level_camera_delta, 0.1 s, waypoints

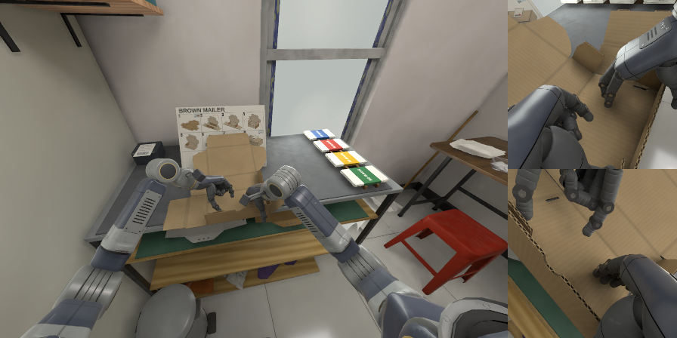R 7 507 404, 0 100 -4, -50 4 86, 96, tips 16 -8 123, 21 106 124, 5 103 125, -12 107 122, -28 103 103. L -103 467 408, 36 91 -20, -50 1 -87, 42, tips 17 -8 125, 15 -85 126, 6 -44 74, -10 -40 66, -21 -39 60. Base. Camera 1353, 0 62 79, 100 0 0

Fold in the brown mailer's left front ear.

R502513496493500498487t500501501i500500500m499489502r500500500l499501499 L461459523500500500503t500502500i501500500m500501500r500500500l500499500 B500500500
